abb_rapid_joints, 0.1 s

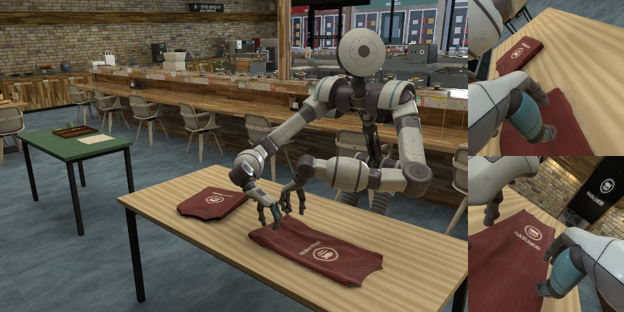R joints 82 21 -53 64 92 -71 -64, 829 3 101, 0 17 -99, 1 99 17, 51, tips 22 22 154, 30 93 155, 6 94 155. L joints 80 32 -65 100 76 -75 -32, 650 1 101, 0 17 -99, 1 99 17, 50, tips 21 -23 153, 30 -93 155, 6 -94 155. Torso joints 450. Base. Camera 2004 1026 909, -66 -69 -30, -72 70 -4
T_ROB_R: MoveAbsJ [81.7,20.9,-53.2,64.4,92.4,-70.7,-63.6], vmax, fine, tool0;
T_ROB_R: g_MoveTo 51.0;
T_ROB_R: Set_thumb [21.7,22.2,153.7];
T_ROB_R: Set_index [29.6,93.5,154.7];
T_ROB_R: Set_middle [5.9,93.7,154.6];
T_ROB_L: MoveAbsJ [80.1,32.2,-65.2,99.9,75.6,-74.7,-32.3], vmax, fine, tool0;
T_ROB_L: g_MoveTo 50.4;
T_ROB_L: Set_thumb [21.4,-22.6,152.9];
T_ROB_L: Set_index [29.7,-93.3,154.7];
T_ROB_L: Set_middle [6.0,-93.5,154.7];
Set_torso [449.9];
Set_base [0.0,0.0,0.0];

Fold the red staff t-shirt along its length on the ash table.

T_ROB_R: MoveAbsJ [82.9,18.7,-54.9,63.7,89.6,-70.5,-61.1], vmax, fine, tool0;
T_ROB_R: g_MoveTo 50.9;
T_ROB_R: Set_thumb [21.7,22.5,153.7];
T_ROB_R: Set_index [29.8,94.3,154.8];
T_ROB_R: Set_middle [5.9,93.7,154.8];
T_ROB_L: MoveAbsJ [78.4,35.0,-63.2,100.2,78.4,-73.1,-35.8], vmax, fine, tool0;
T_ROB_L: g_MoveTo 50.2;
T_ROB_L: Set_thumb [21.3,-22.7,152.9];
T_ROB_L: Set_index [29.8,-92.7,154.8];
Set_base [0.0,0.1,0.0];
